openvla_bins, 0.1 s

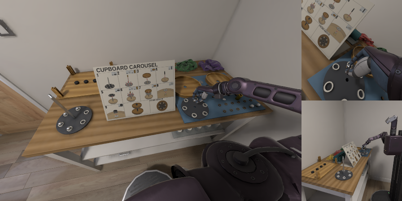R 250 -5 561, -23 67 70, -46 -71 53, 7, tips 13 25 104, 13 52 105, 6 38 52, -8 35 47, -18 35 43. Base. Head -26 49. Camera 527, 0 -66 -75

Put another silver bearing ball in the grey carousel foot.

109 129 125 130 119 121 0 128 128 128 128 128 128 128 128 128 128 128 128 128 128 128 128 128 128 128 128
